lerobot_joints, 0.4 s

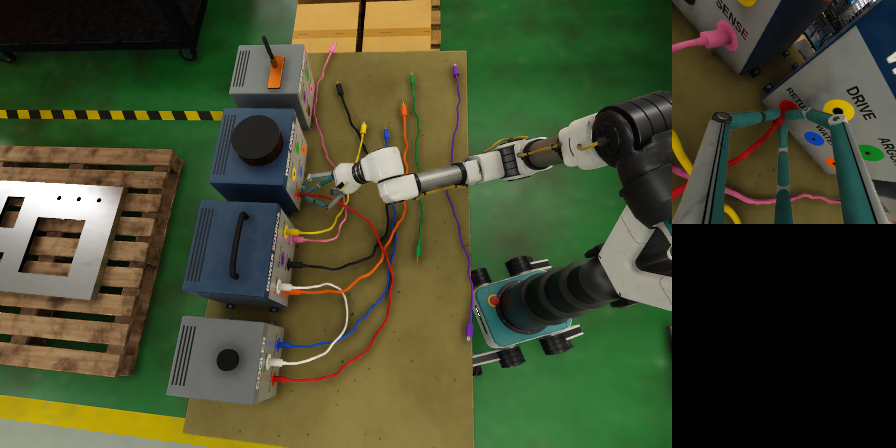R joints 1 23 4 108 4 -58 96, 624 -477 53, 77 -24 -59, -10 -96 25, 10, tips 0 -13 198, 7 4 197, -12 5 198. Torso joints 409. Base. Camera 541 16 1089, 2 -34 -94, -96 27 -12
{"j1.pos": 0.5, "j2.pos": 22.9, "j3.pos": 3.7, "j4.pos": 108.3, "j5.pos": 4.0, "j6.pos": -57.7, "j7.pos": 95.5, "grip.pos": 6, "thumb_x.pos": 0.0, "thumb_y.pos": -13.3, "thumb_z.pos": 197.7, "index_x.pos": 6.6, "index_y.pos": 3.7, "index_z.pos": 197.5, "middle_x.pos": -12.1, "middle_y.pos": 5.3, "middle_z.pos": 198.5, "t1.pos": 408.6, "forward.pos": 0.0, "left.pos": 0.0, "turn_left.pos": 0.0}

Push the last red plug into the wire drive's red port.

{"j1.pos": 1.1, "j2.pos": 22.9, "j3.pos": 3.6, "j4.pos": 107.5, "j5.pos": 4.1, "j6.pos": -57.2, "j7.pos": 95.3, "grip.pos": 0, "thumb_x.pos": -1.0, "thumb_y.pos": -0.7, "thumb_z.pos": 193.1, "index_x.pos": 3.1, "index_y.pos": 0.2, "index_z.pos": 196.4, "middle_x.pos": 5.5, "middle_y.pos": -8.2, "middle_z.pos": 189.9, "t1.pos": 408.6, "forward.pos": 0.0, "left.pos": 0.0, "turn_left.pos": 0.0}
